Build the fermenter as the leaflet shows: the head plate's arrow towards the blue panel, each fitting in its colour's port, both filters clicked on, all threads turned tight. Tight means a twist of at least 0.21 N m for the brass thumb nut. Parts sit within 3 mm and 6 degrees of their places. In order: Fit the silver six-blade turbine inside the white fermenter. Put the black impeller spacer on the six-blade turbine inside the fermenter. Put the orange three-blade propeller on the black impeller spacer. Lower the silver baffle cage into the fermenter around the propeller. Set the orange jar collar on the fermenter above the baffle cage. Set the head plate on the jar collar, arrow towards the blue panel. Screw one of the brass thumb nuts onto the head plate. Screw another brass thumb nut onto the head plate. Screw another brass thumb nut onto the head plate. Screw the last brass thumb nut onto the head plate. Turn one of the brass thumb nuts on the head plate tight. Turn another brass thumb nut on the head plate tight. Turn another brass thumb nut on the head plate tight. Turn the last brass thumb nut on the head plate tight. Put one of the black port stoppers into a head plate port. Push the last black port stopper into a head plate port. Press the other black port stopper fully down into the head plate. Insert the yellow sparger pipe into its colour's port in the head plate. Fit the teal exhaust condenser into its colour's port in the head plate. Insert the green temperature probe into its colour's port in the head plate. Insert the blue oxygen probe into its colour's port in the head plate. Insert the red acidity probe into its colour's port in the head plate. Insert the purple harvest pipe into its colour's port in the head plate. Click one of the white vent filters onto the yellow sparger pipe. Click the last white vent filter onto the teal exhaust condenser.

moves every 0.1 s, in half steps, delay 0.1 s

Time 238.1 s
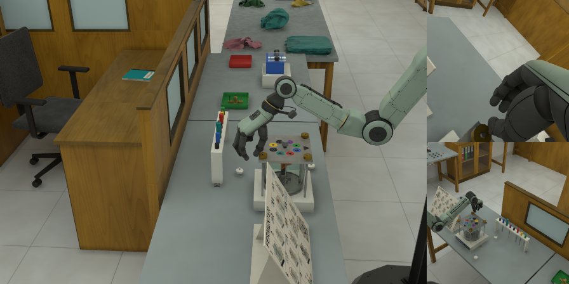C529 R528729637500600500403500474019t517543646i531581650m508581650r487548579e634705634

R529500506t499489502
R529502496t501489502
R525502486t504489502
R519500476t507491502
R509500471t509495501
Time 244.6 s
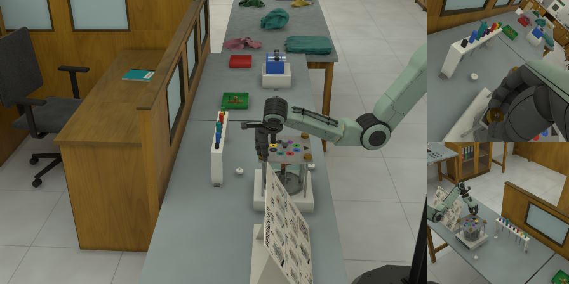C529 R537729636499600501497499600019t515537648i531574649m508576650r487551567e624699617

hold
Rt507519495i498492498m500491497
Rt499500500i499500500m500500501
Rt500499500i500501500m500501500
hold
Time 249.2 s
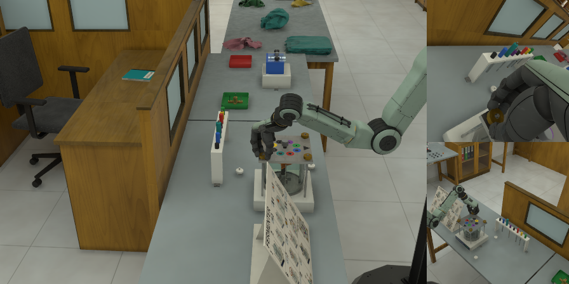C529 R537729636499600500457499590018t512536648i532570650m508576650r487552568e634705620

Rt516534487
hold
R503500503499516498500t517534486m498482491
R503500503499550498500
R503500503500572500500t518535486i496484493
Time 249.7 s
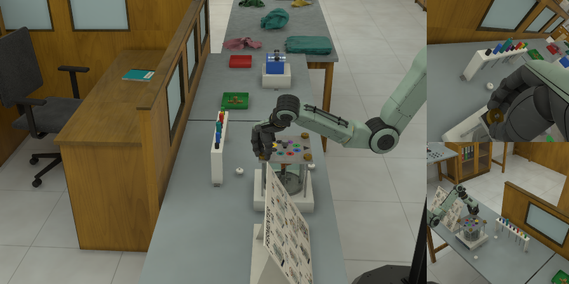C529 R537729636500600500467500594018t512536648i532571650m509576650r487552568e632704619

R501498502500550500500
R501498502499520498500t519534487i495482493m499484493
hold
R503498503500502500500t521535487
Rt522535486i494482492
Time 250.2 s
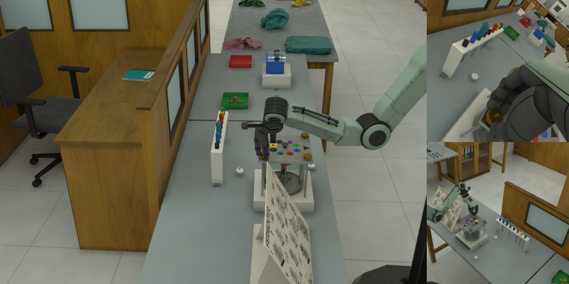C529 R537729636500600500495500600017t512537647i533572650m508574649r487552568e624699617

Rt517527491i496485494m500489495
Rt504510498i499494498m500498499
Rt497500500i501498500m500503501
Ri500499500
R496500498t499500499i500500499m500503500
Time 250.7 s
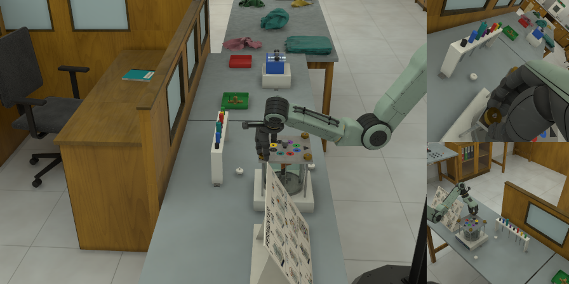C529 R538729637500600501496499600020t512534648i533574651m508573649r487552568e624699617

Rt500500499i500500499m500502500
Rt501498499i500503499m500504500
Rt503495500i500508500m500507501r500499503
Rt507493501i499511500m500509501r500499506
Rt506496501i498508500m500506501r500499506
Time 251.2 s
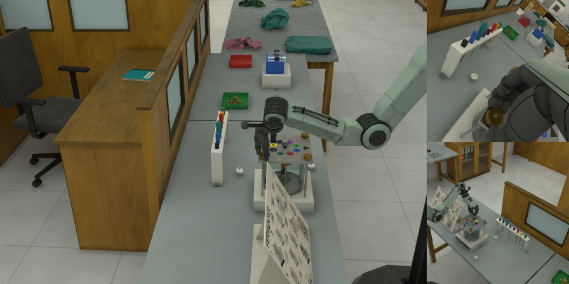C529 R537729637500600501496499600030t513531647i533579650m508580649r487551569e624699617

Rt505499501i498503500r500499507
Rm501500500r500499506
R500498500m500499500r500498505
R500492500
R500484500
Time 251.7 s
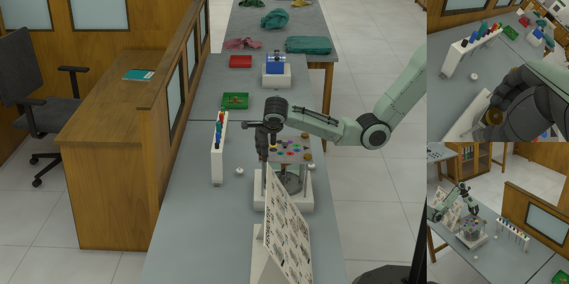C529 R537729636500600500496500600037t519528649i531584650m508584650r487549579e624699617

R500478500
R500476500
R500486500
hold
hold
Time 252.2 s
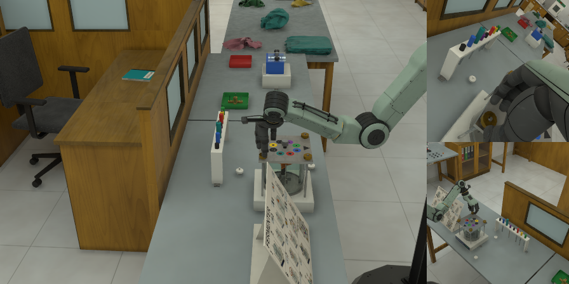C529 R537724637500600500496500600036t519528649i531584650m508583650r487548579e623698617

R501484507500488500500
R502470514500474500500
R503472524500468500500
R505482533500464500500
R505488536500462500500
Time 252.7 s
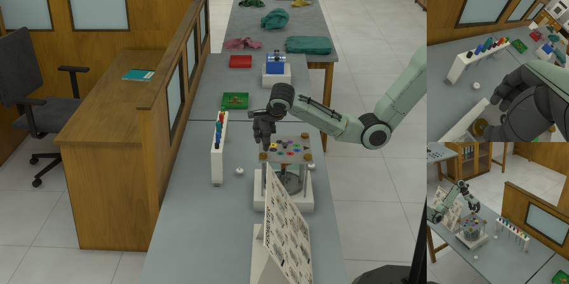C529 R538719640500600500477500597036t519528649i531584650m508583650r487548579e625700619

R505490536500464500500
R503490537500464500500
R504494539500464500500
R504494539500464500500
R504496539500462500500
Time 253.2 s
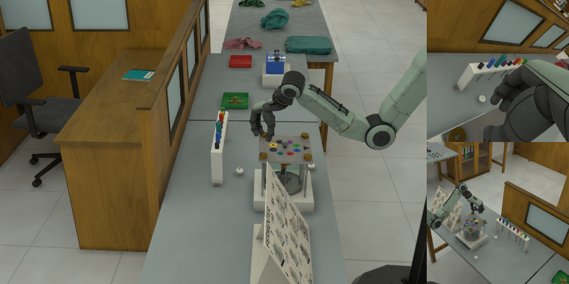C529 R539717651500600500444500583036t519528649i531584650m508583650r487548579e632704626

R503496537500462500500
R503496537500464500500
R504496539500464503500
R504498539498464501500
R504498539500464500500
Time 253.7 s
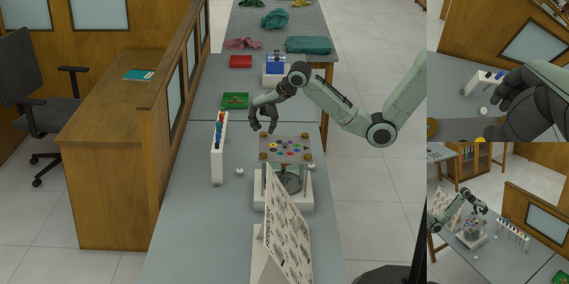C529 R540716661500600500418500558036t519528649i531584650m508583650r487548579e637706633

R504498539500464500500
R503502537500464500500
R503504537500464500500
R505508536500462500500
R505514533498464501500
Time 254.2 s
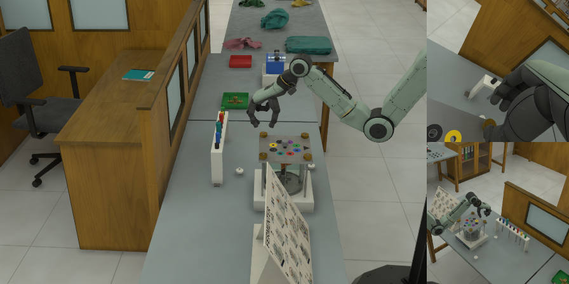C529 R541716671501600500403500526036t519528649i531584650m508583650r487548579e638706641

R503526521498474501500
R501532510500484500500
R501522502
R502508499
hold
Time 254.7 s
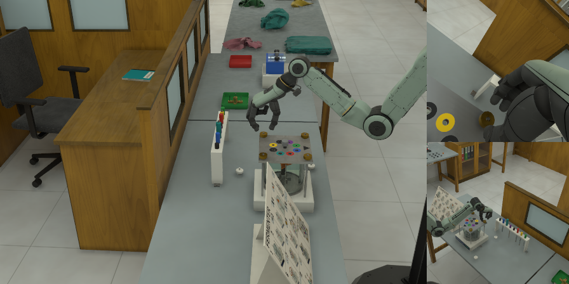C529 R541722675500600500400500508036t519528649i531584650m508583650r487548579e639706645

hold
R498514501t500502500i500498500m500498500
R497528500t501503500
R498534501t501514497i499494499m500494498r500500498
R498528501t500501500i500499500m500499500r500500501
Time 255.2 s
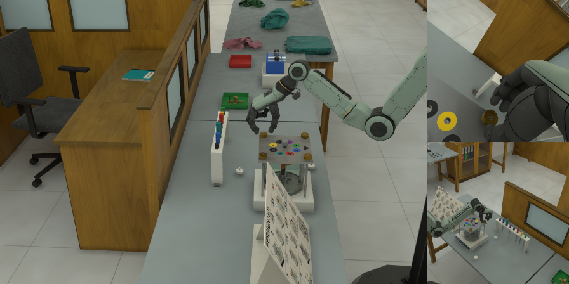C529 R541726675500600500400500509032t519530649i531582650m508582650r487548579e641706645

R493516501r500500501
R483506499
R481500490
R483500480t501502500
R480500480t502506500
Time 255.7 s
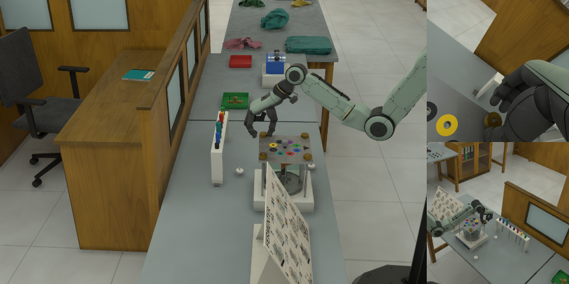C529 R538729675501600500400501508037t517524649i531581650m508581650r487548580e640706644

R473500487t503509499
R467500499t503512499
R468500512t501514498
R477500525t497515497
R488498532t493511497
